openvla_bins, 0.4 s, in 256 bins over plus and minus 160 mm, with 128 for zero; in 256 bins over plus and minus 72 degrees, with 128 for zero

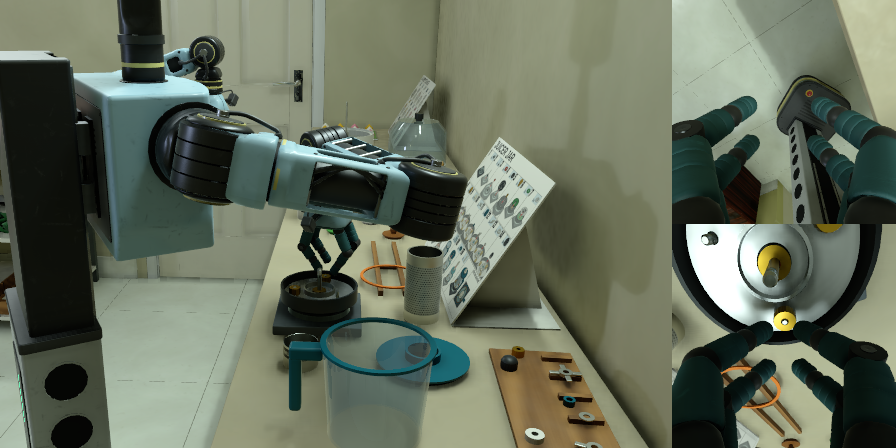R -11 70 1206, 3 90 43, -92 -14 37, 15, tips 18 -16 131, 19 15 130, -19 14 131, -19 -15 131. L -278 -156 1464, -2 95 30, 85 18 -50, 42, tips 18 29 131, 19 -29 131, -19 -29 131, -19 29 131. Base. Camera 521, 2 -95 -31

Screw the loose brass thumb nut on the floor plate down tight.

128 128 128 128 126 128 54 128 127 129 128 128 128 128 128 128 128 128 128 128 128 128 128 128 128 97 128 128 128 128 128 128 128 128 128 128 128 128 128 128 128
